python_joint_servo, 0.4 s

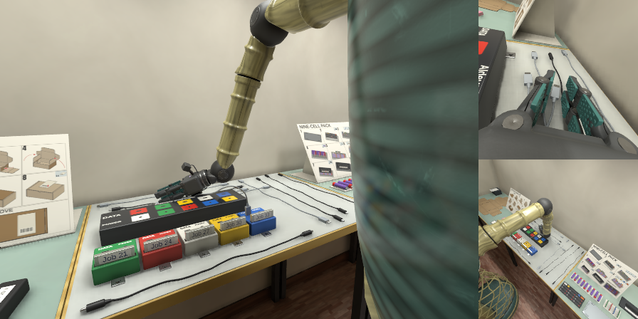R joints 100 23 9 87 -72 52 -172, 866 -220 813, 65 66 -37, 71 -70 0, 24. Torso joints 749. Base. Camera 153 178 1096, 65 -74 -20, -75 -66 -2
arm.servo_j([1.754, 0.402, 0.156, 1.527, -1.259, 0.901, -3.003])
arm.gripper.move(0.024)
torso.move(0.749)
base.move(0.000, 0.000, 0.000)

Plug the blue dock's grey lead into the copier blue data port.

arm.servo_j([1.757, 0.402, 0.155, 1.531, -1.256, 0.902, -3.006])
